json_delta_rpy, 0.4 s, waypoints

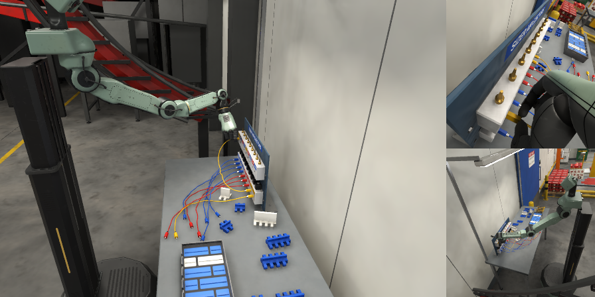R 785 206 198, 25 17 -95, -6 -98 -19, 2, tips 20 41 128, 24 70 132, 8 54 76, -14 52 68. Base. Camera 387 -1327 885, 19 88 -43, 98 -21 1

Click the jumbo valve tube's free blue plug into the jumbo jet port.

{"arm": {"position": {"x": -17.3, "y": -53.8, "z": 22.4}, "rotation": {"roll": -0.6, "pitch": -1.5, "yaw": -6.3}, "grip": 0.13, "thumb": {"thumb_x": 2.2, "thumb_y": -9.1, "thumb_z": 0.9}, "index": {"index_x": -1.0, "index_y": 10.0, "index_z": -2.0}, "middle": {"middle_x": 0.0, "middle_y": -2.4, "middle_z": 10.8}, "ring": {"ring_x": 0.0, "ring_y": -3.6, "ring_z": 9.6}}, "base": {"forward": -0.3, "left": 0.0, "turn_left": 0.0}}
